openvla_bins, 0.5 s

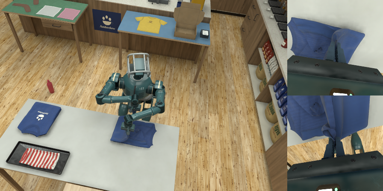R -87 164 2050, -7 65 75, -98 -19 7, 7. L -137 324 1907, -8 65 75, -98 -18 5, 4. Base. Camera 2618, 7 -66 -75

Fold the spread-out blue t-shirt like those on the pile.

142 138 135 129 121 134 15 142 137 135 130 121 134 0 128 128 128
